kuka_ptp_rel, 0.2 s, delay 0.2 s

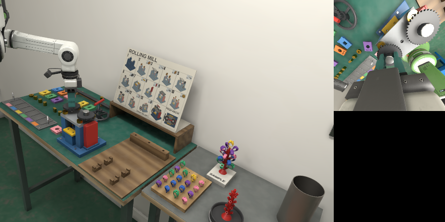R joints -84 82 102 116 -77 -82 -8, 661 158 187, 1 -1 -100, -42 -91 0, 26. Torso joints 571. Base. Camera 180 -851 741, 66 59 -46, 71 -70 12

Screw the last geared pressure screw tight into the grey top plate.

PTP_REL {A1 0.08, A2 0.05, A3 0.24, A4 -0.27, A5 -0.10, A6 0.16, A7 24.08}
GRIP(0.0)
SET_torso({t1 1.3})
